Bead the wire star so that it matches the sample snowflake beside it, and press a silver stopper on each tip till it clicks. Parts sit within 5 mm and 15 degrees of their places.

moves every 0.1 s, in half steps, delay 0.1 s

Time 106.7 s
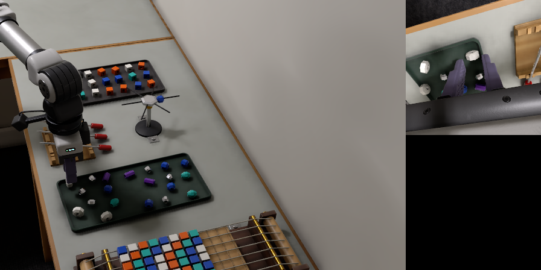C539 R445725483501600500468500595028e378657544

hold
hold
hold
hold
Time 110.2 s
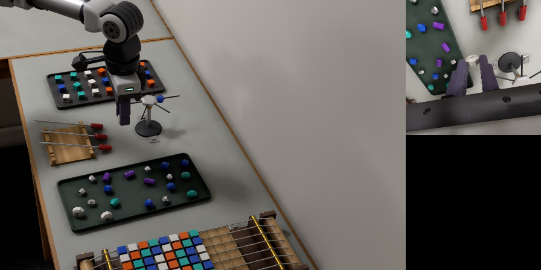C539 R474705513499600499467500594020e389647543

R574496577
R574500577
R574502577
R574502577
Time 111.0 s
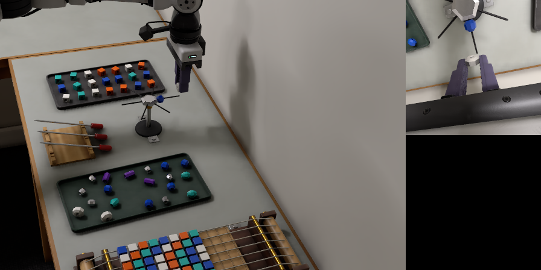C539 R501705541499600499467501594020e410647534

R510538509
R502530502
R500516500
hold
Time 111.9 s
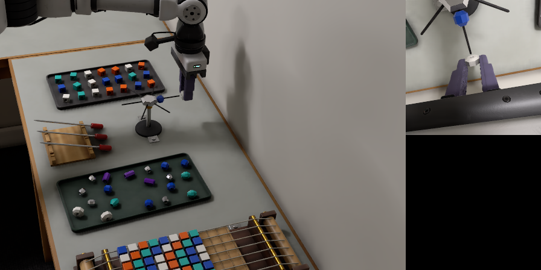C539 R503712542500600500465500594020e413651533

R487500496
R483500495
R480500491
R474500490
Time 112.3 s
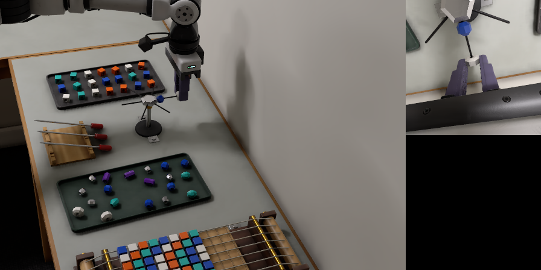C539 R500712541501600501465500594020e410651535

R472500488
R474500490e474508512
R478500491498502500510
R487500496498500500506
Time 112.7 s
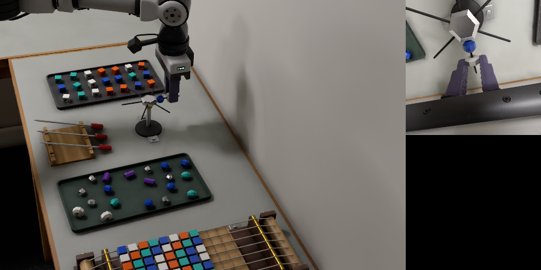C539 R494712539501600501465500594020e404651537

R495500497
R498500498
hold
hold
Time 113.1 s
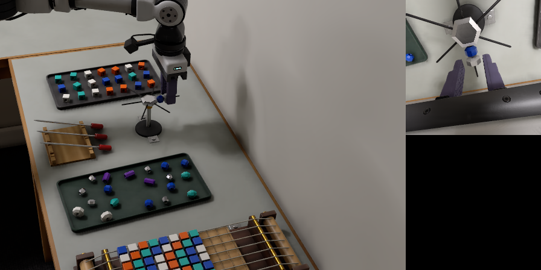C539 R493712539501600500465500594027e402652538

hold
hold
hold
hold
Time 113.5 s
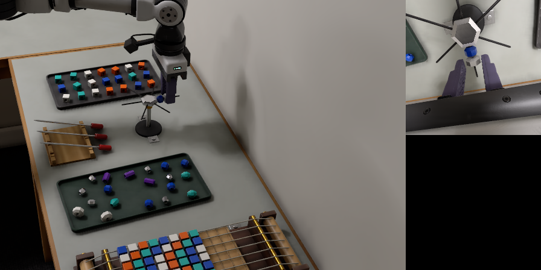C539 R493712539501600500465500594026e402652538

hold
R500484500
R501470496
R507468479502502500500
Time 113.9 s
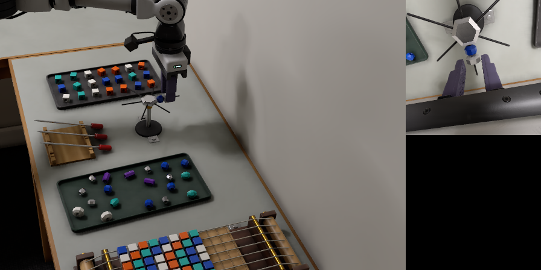C539 R493710539501600500465500594026e402651538

R515478455502504502496
R522488425500504502500
R529498404498506500500e534508484
R530512398500508500500
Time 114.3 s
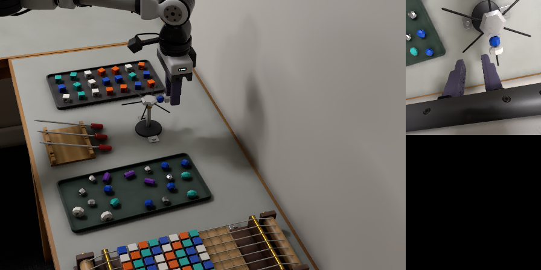C539 R497706524500600501468500595022e408649536

R530526398500508500500
R529542404500508500500
R526558413498508500500
R520564428498508500500
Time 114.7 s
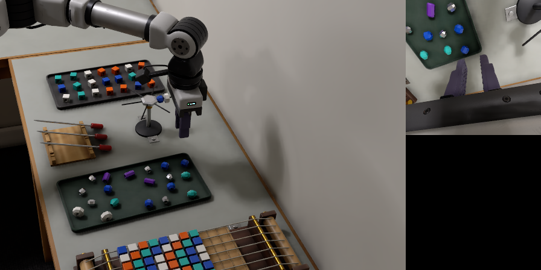C539 R502713505500600501474499596022e415652532

R517558442500506500500
R510544462500504500500
R507528481
R503514493
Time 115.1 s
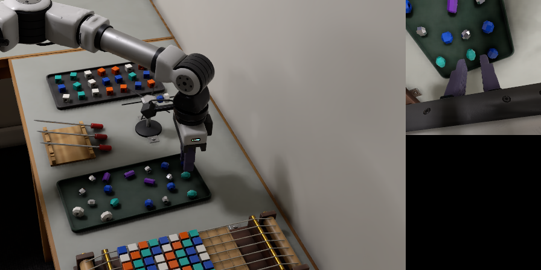C539 R505724494500600501478499597022e422657527

hold
hold
hold
hold
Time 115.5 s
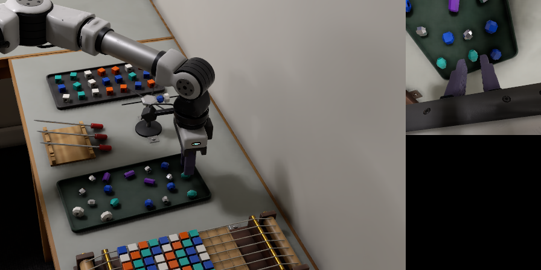C539 R505725493500600500478500597022e422658527

hold
hold
hold
hold
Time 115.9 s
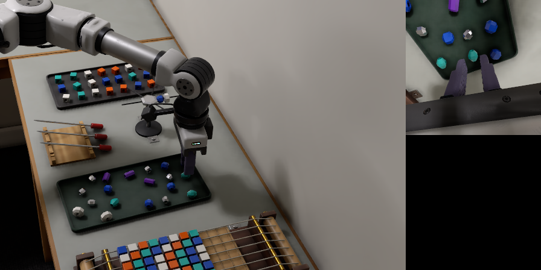C539 R505725493500600500478500597022e422658527

hold
hold
hold
hold
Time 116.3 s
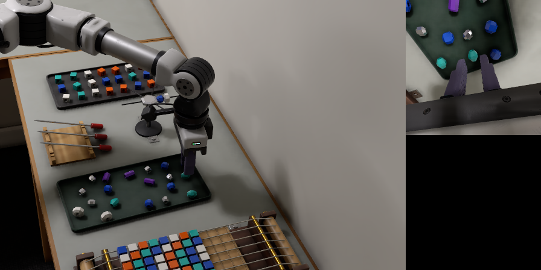C539 R505725493500600500478500597022e422658527

hold
R498512498
R498524498
R498528500
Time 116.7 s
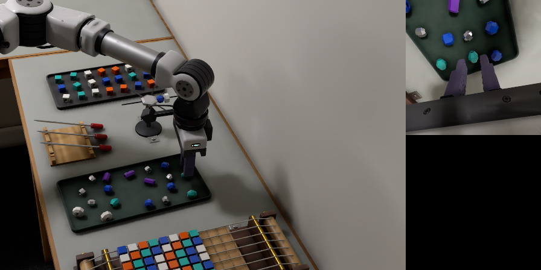C539 R505727493500600500478500597022e422659527

R500522500
R500514500500500498500
R500508500
hold
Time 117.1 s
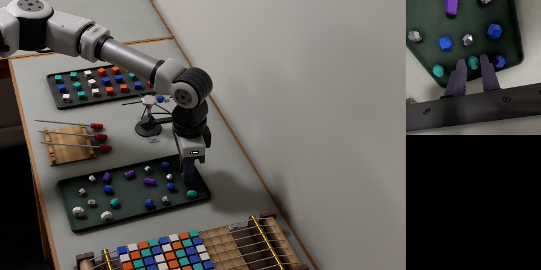C539 R505731493500600500478500597022e422661527

hold
R500500500500500500478
hold
R500502500
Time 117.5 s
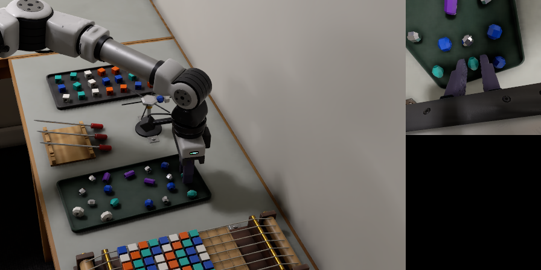C539 R505731493501600500478500597022e421661527

hold
hold
hold
hold
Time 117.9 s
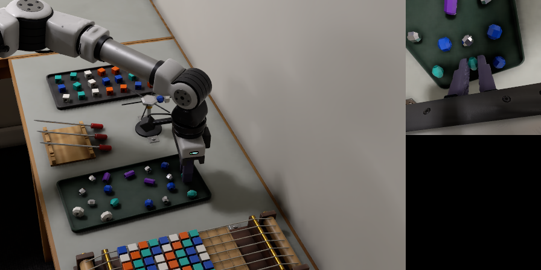C539 R505731493501600500478500597015e421661527

hold
hold
hold
R500484500
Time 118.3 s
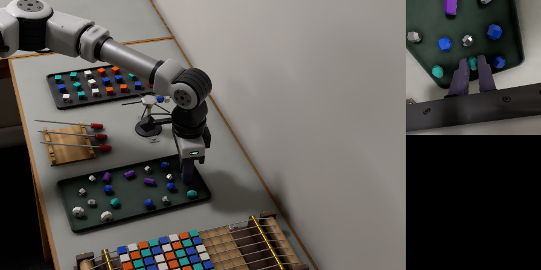C539 R505731493501600500478500597015e421661527

R500466502
R499442516498498500500
R498428535
R498428561500496500500
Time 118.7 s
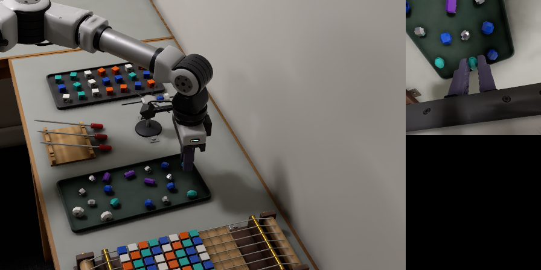C539 R505722496501600500477501597015e421658528

R495436582500494502500
R495446594500492502500
R496456598500492500500
R495472604500492500500
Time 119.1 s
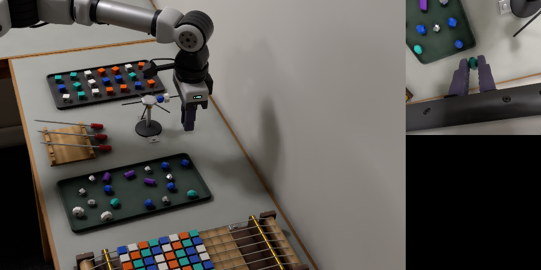C539 R504708516500600499472501596015e415649531

R493486605500492500500
R494494600502492500500
R497502590502494500500
R498518561
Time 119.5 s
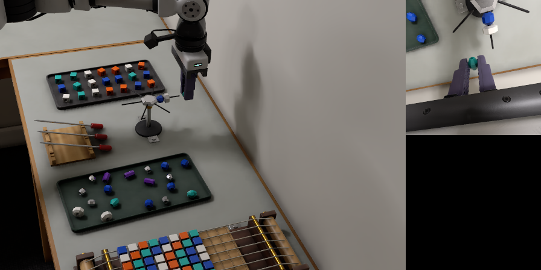C539 R503706536500600499467501594015e413649532

R498534535
R500536514
R501528504
R500514500
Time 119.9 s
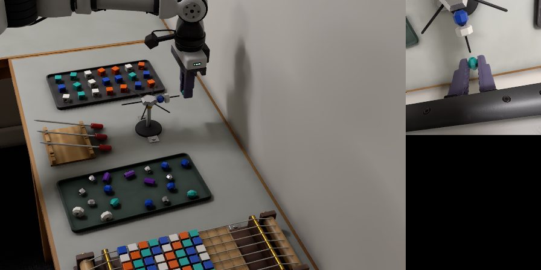C539 R503712543500600499466500594015e414651532

R500504500
hold
hold
hold
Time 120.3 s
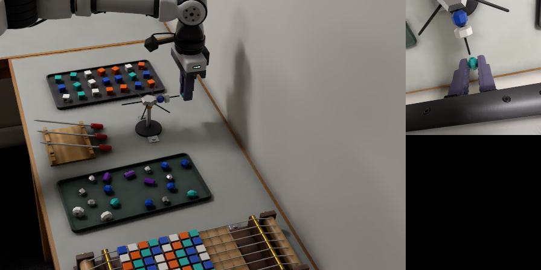C539 R503713543500600500466500594015e414652532

hold
hold
hold
hold
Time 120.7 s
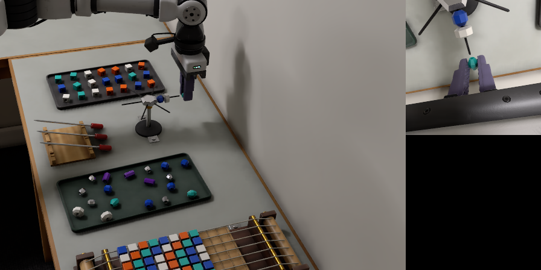C539 R503713543500600500466500594015e414652532

hold
hold
hold
hold
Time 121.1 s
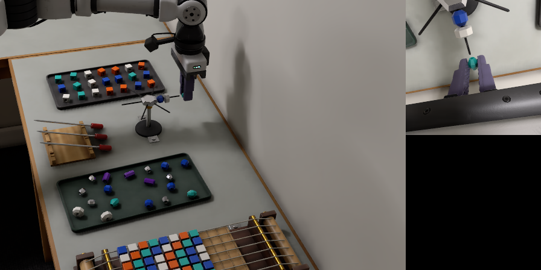C539 R503713543500600500466500594015e414652532

hold
hold
hold
hold
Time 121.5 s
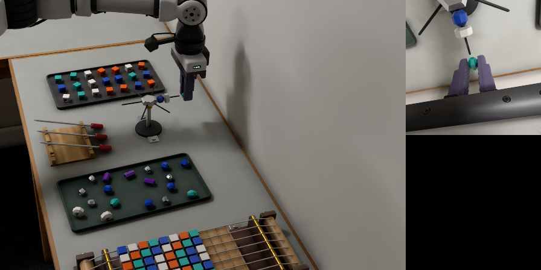C539 R503713543500600500466500594015e414652532

hold
hold
hold
R498498498
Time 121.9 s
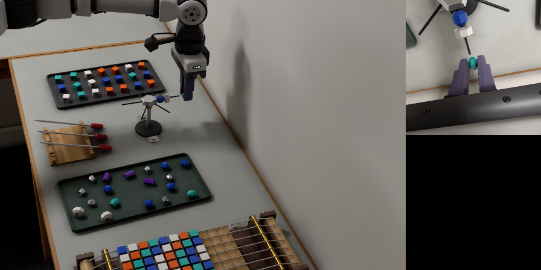C539 R503713543500600500466500594015e414652532

R495498497
R495498497502500498500
R495498497
R491500497
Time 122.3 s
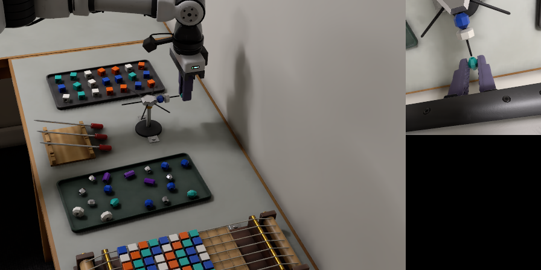C539 R502713542501600500466500594015e412652533

R489500496
R483500493
R478500491e480508511
R476500492
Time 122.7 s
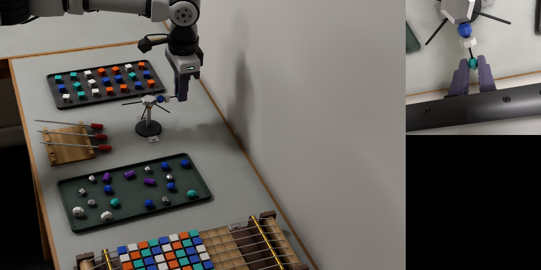C539 R499713541501600501466500594015e409652535

R478500491500500502510
R485500494500500502504
hold
hold
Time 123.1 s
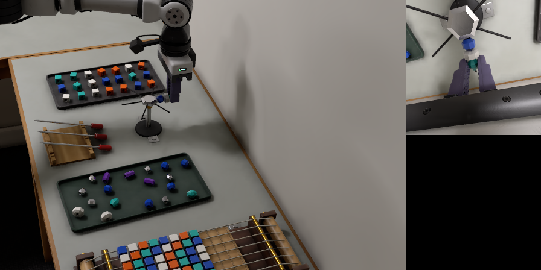C539 R496713540500600501466499594017e405653537

hold
hold
hold
hold
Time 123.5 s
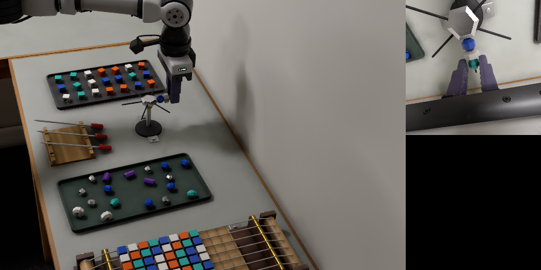C539 R496713540500600501466500594019e405653537

hold
R500486500498498498500
R498470498
R490464489
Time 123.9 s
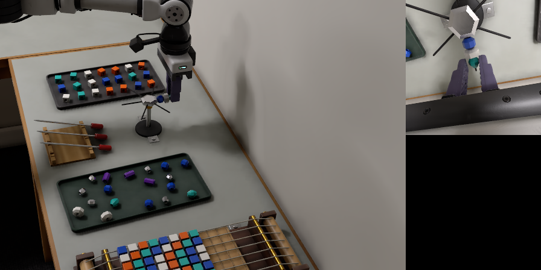C539 R496711540501600500465501594019e405652537

R482468475500496500500
R468482453500492500500
R454494433500486500500
R446500420500482500500
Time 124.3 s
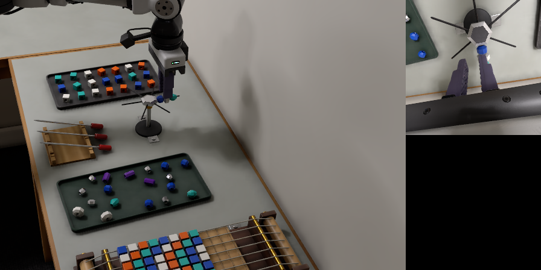C539 R489705530501600500460500592019e398649540

R444500416498480500500
R441502414498478502500
R441506414498478502500
R441516414498478500500
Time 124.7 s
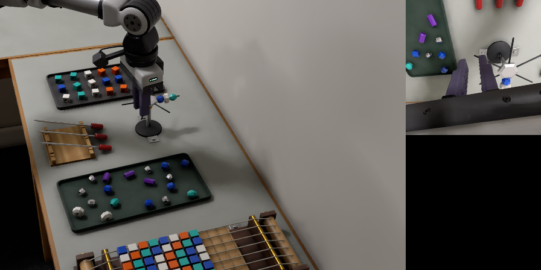C539 R477705514501600500448500585019e392648542

R442526416498476500500
R444534420498476502500e487522504
R446540422498478502500e492526503
R448542421498478500500
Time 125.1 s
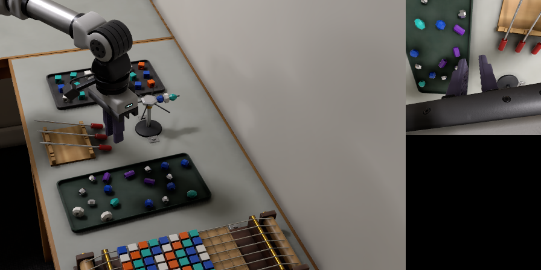C539 R465711497501600500434500575019e387650543

R449542425500480500500
R455542436500484500500
R465540447498488500500
R478532465498492500500
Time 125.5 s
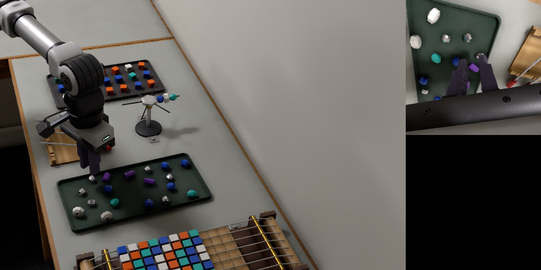C539 R454721482501600500424501565019e387655543

R489522482
R495510493500498500500
R498504498
hold
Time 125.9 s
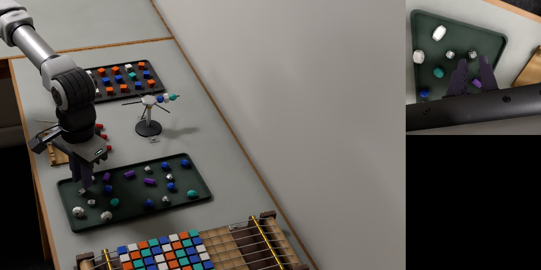C539 R452725478501600500422501563019e388658543

hold
hold
hold
R500500502
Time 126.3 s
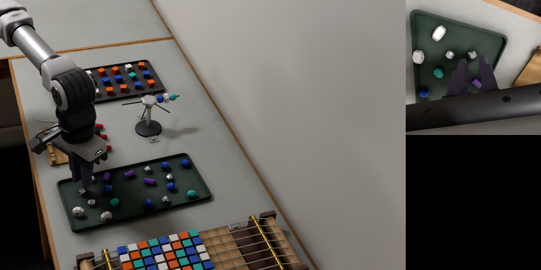C539 R452725478501600500422501563019e388658543

hold
hold
hold
hold
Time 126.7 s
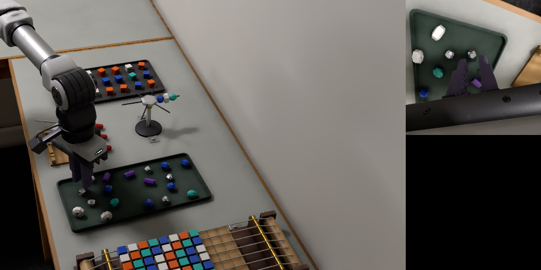C539 R452725478501600500422501563019e388658543

hold
hold
hold
hold
